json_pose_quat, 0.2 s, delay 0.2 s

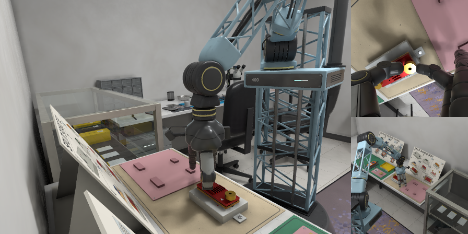R 767 125 41, 1 0 -100, -69 -72 -1, 22, tips 0 -24 157, 30 102 174, 0 22 160, -30 95 176. Camera 1173 480 357, -64 -73 -24, -74 67 -6
{"arm": {"position": [0.767, 0.125, 0.041], "rotation": [0.003, -0.929, 0.371, -0.005], "gripper": 0.022, "thumb": [0.000, -0.024, 0.157], "index": [0.030, 0.102, 0.174], "middle": [0.000, 0.022, 0.160], "ring": [-0.030, 0.095, 0.176]}}

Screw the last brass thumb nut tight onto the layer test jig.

{"arm": {"position": [0.767, 0.125, 0.042], "rotation": [0.002, -1.000, 0.025, -0.005], "gripper": 0.032, "thumb": [0.000, -0.029, 0.157], "index": [0.030, 0.106, 0.172], "middle": [0.000, 0.027, 0.160], "ring": [-0.030, 0.100, 0.173]}}
